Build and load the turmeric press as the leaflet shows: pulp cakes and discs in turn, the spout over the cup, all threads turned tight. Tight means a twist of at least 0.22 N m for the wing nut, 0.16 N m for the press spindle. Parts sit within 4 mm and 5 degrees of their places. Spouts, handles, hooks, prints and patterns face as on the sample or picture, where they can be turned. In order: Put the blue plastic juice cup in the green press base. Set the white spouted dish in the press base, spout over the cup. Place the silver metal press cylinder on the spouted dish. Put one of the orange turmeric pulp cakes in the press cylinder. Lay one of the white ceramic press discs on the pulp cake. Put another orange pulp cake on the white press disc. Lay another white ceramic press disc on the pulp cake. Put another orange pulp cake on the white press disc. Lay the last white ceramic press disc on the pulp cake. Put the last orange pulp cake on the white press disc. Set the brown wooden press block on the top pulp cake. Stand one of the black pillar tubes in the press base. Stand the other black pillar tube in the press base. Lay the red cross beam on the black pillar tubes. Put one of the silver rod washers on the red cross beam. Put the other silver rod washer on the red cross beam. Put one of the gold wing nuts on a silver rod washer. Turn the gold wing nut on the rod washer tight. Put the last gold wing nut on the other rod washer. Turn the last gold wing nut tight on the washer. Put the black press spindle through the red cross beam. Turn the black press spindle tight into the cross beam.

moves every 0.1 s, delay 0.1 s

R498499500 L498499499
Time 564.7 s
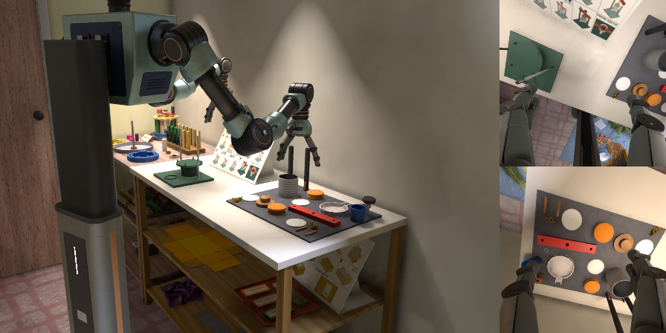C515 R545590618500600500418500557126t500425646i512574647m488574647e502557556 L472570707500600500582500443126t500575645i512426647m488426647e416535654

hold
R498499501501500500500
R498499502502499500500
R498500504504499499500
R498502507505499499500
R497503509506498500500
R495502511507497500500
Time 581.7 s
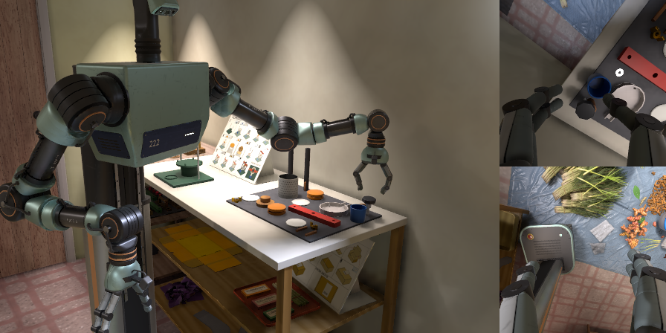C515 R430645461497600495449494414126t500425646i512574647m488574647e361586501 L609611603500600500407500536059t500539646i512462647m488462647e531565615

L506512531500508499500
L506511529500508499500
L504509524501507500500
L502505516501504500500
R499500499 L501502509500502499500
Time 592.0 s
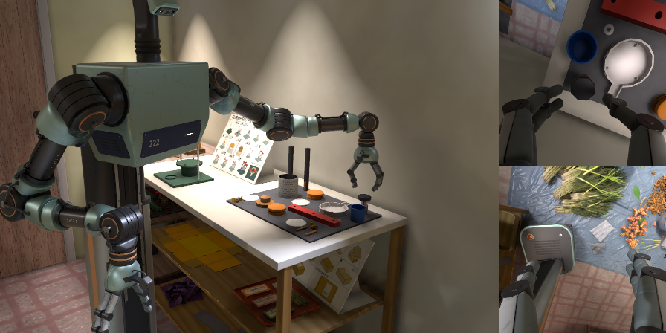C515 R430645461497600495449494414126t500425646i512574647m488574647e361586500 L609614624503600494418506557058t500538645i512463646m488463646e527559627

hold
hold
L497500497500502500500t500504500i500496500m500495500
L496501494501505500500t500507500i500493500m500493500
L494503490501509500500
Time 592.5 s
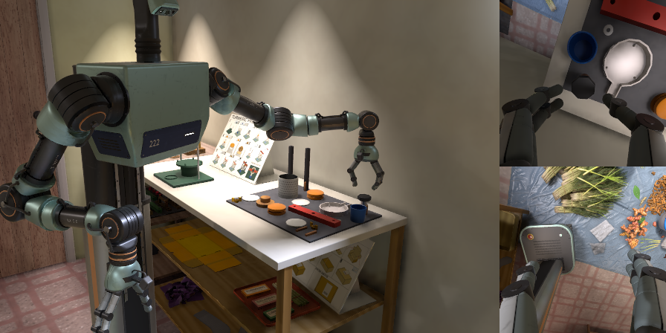C515 R430645461497600495449494414126t500425646i512574647m488574647e361586500 L608615623502600494419506559062t500540645i512461646m488461646e527560627

L492504486501512500500
L490506483502514500500
L489506482502516500500
L489506482502516501500
L489506482502516501500
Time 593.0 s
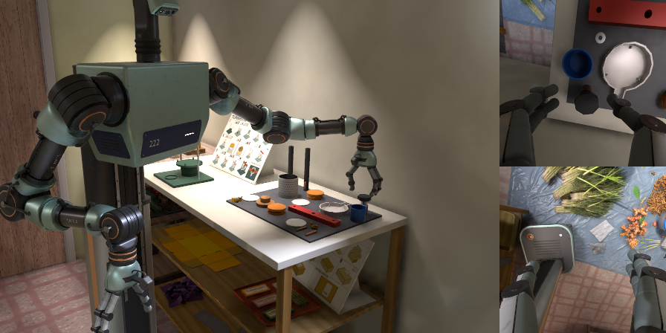C515 R430645461497600495449494414126t500425646i512574647m488574647e361586500 L604618616501600497436503577071t500545645i512456646m488457646e524564627

L490506482502515500500
L491505484502514500500
L493504488501510500500
L495501493500506500500
hold
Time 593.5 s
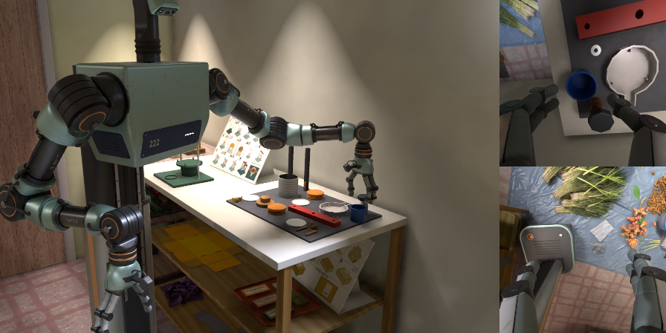C515 R430645461497600495449494414126t500425646i512574647m488574647e361586501 L600621608500600500456500590072t500545645i512456646m488457646e522568625

L498499499500501500500
hold
hold
L499504499
L499510499
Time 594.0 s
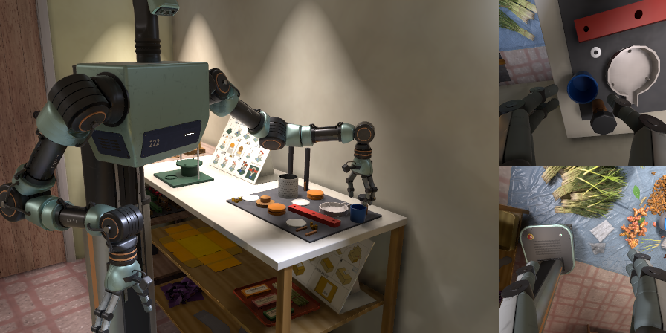C515 R430645461497600495449494414126t500425646i512574647m488574647e361586501 L600622607500600500458500591072t500545645i512456646m488457646e522568625

L498515499
L498518500
L499516500
L499512500
L499505499
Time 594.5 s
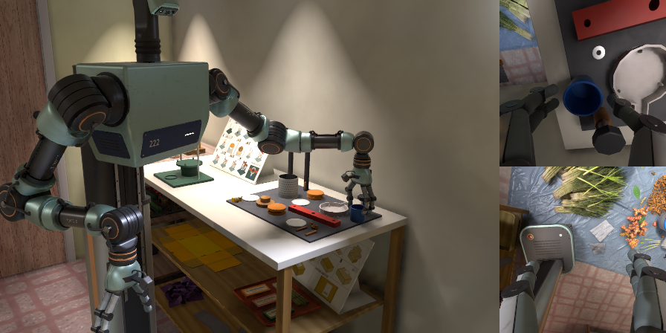C515 R430645461497600495449494414126t500425646i512574647m488574647e361586501 L599630607500600500458500591072t500545645i512456646m488457646e521571623

hold
L499499500
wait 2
Lt500495500i500505500m500505500
hold
Lt500495500i500505500m500505500
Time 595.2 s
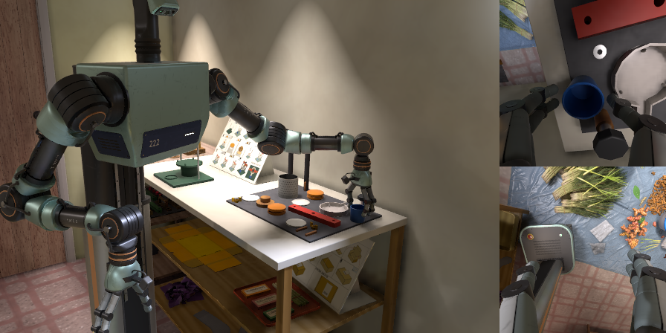C515 R430645461497600495449494414126t500425646i512574647m488574647e361586501 L600632607500600500458500591068t500543645i512458646m488459646e521572622

Lt500495500i500505500m500505500
Lt500495500i500505500m500505500
Lt500495500i500505500m500505500
Lt500495500i500505500m500505500
Lt500495500i500505500m500505500
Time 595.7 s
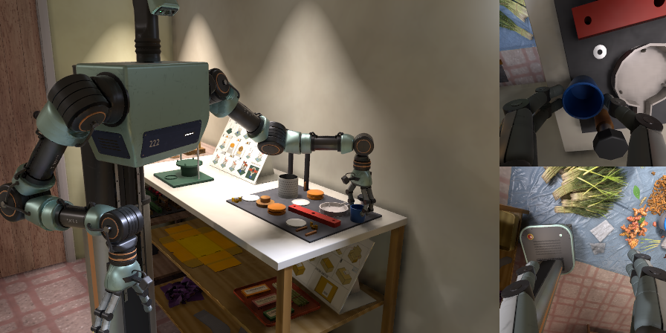C515 R430645461497600495449494414126t500425646i512574647m488574647e361586501 L600632607500600500458500591054t500536645i512465646m488465646e521572622

Lt500501500i500505500m500500501
Lt500499500i500500501m500501500
Lt500495499i500502500m500503499
Lt500491498i500504499m500506499
L499498500t500490498i500506499m500507499
L498493500
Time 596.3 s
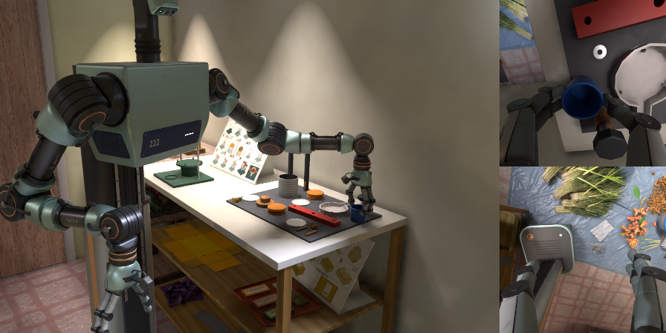C515 R430645461497600495449494414126t500425646i512574647m488574647e361586501 L600632607500600500458500591050t500534645i512468647m488467646e521572622

L498487500500501500500t500491499i500507499m500508499
L494478503500505500500
L489470506500510500500
L484464510500514500500
L482461511500517500500
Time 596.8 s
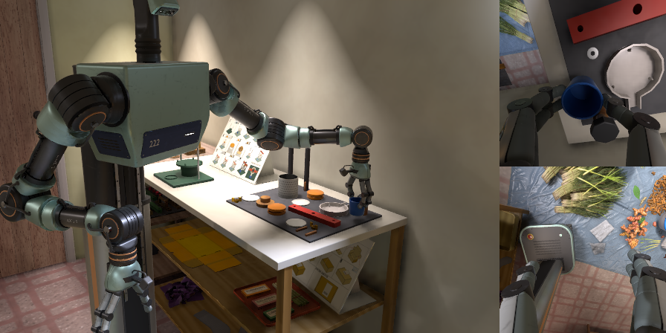C515 R430645461497600495449494414126t500425646i512574647m488574647e361586501 L597622609500600500467500594049t500533645i512468647m488467646e519564632

L482463511500517500500
L484469509500514500500
L489478505500509500500
L493485502500506501500
L496493501
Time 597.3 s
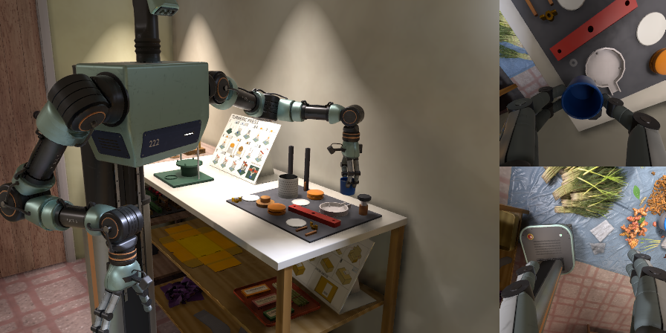C515 R430645461497600495449494414126t500425646i512574647m488574647e361586501 L589606614501600501491499600049t500533645i512468647m488467646e516544645

L498497500499501500500
L499499500
L499498500500500500500
hold
hold
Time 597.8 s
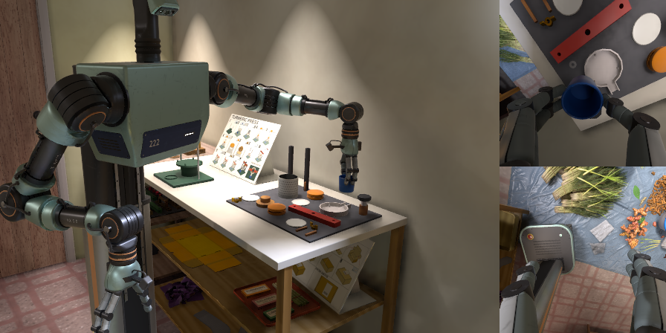C515 R430645461497600495449494414126t500425646i512574647m488574647e361586501 L589606614500600500493500600049t500533645i512468647m488467646e516542646

hold
B500500504
L499499500 B500499512
B499498521
B499498530
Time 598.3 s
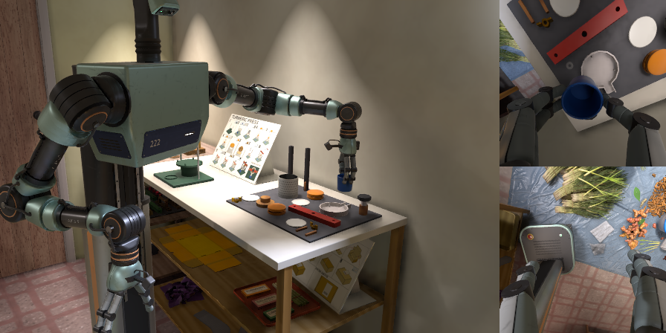C515 R432645461497600494451494413126t500425646i512574647m488574647e362586499 L587606618500600500491500600049t500533645i512468647m488467646e515542647

B499498539
B499497545
B499496553
B499495559
B499495566
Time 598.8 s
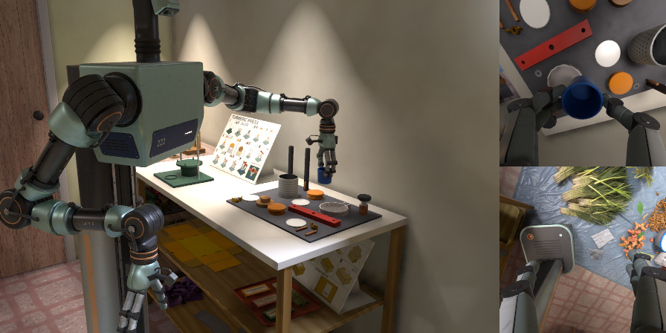C515 R445645463498600494468494405126t500425646i512574647m488574647e369586486 L569606646500600500472500596049t500533645i512468647m488467646e491542661

B499495571
B499495574
B499494578
B499494581
B499494583
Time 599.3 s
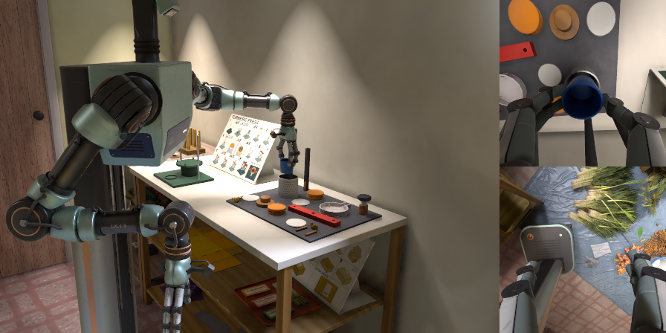C515 R462645468500600494493494400126t500425646i512574647m488574647e381586474 L536606676500600500449500586049t500533645i512468647m488467646e461542671

B499494584
B499494584
B499495581
B498495580
B498494577
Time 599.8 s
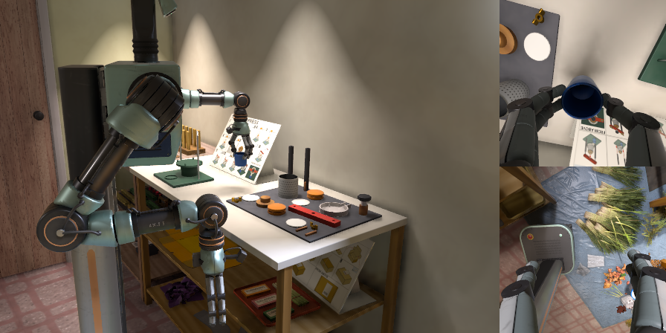C515 R482645482502600494527494404126t500425646i512574647m488574647e406586460 L482606703500600500423500564049t500533645i512468647m488467646e409542673

B499494572
B499495569
B499496564
B499496557
B500496550
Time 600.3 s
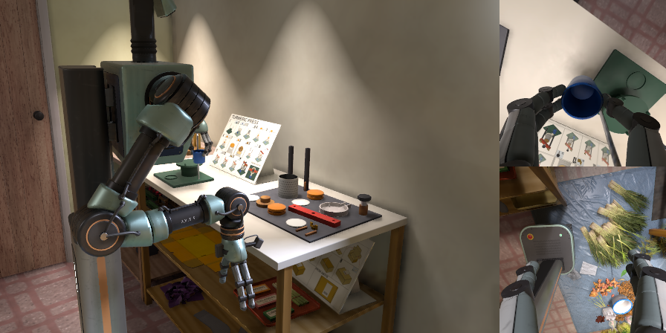C515 R493645496503600495549494413126t500425646i512574647m488574647e425586456 L439606710500600500410500543049t500533645i512468647m488467646e376542663

B499497542
B499498534
B499498525
B500499517
B500500508
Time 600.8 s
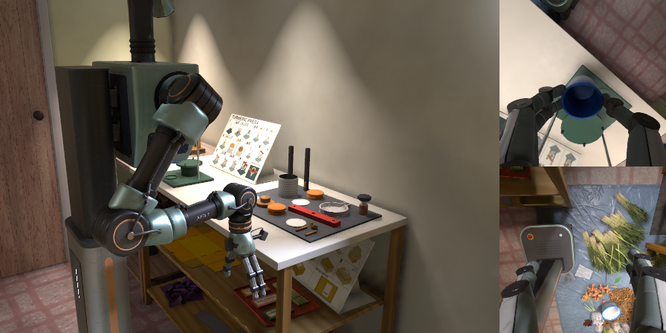C515 R497645504504600495559494420126t500425646i512574647m488574647e434586456 L418606710500600500405500532049t500533645i512468647m488467646e361542655

hold
hold
hold
hold
L498498503500502500500
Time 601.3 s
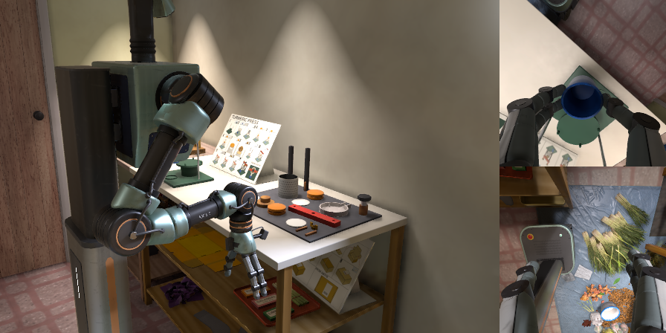C515 R497645504504600495560494420126t500425646i512574647m488574647e434586456 L418606710500600500405500532049t500533645i512468647m488467646e360542655

L496498508500504500500
L494498516500507500500
L491497524501510500500
L489496532501514500500
L487498536501517500500
